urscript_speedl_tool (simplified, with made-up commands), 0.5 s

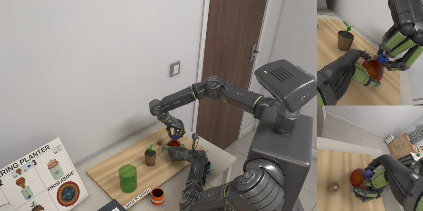R 98 870 1125, 1 100 0, 99 -1 15, 24, tips 15 26 124, 24 64 125, 6 65 126, -10 42 56, -22 41 51. L 95 937 1113, -3 46 89, 100 -2 5, 81, tips 18 1 125, 24 -93 126, 7 -97 126, -10 -42 57, -22 -41 51. Base. Camera 982, 1 52 85, 100 -1 0

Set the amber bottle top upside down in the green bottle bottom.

right: speedl(in_tool([0.000, 0.000, 0.000, 0.00, 0.00, 0.00]), a=5)
right: rq_move(231)
right: set_thumb([0.000, 0.004, 0.000])
right: set_index([0.000, 0.000, 0.000])
right: set_middle([0.000, 0.000, 0.000])
right: set_ring([0.000, 0.000, 0.000])
right: set_little([0.000, 0.000, 0.000])
left: speedl(in_tool([0.001, 0.001, -0.027, 0.00, 0.00, 0.00]), a=5)
left: rq_move(0)
left: set_thumb([-0.001, 0.008, -0.002])
left: set_index([0.000, -0.009, 0.000])
left: set_middle([0.000, -0.005, 0.000])
left: set_ring([0.000, 0.002, 0.011])
left: set_little([0.000, 0.001, 0.006])
set_base([0.000, 0.000, 0.000])
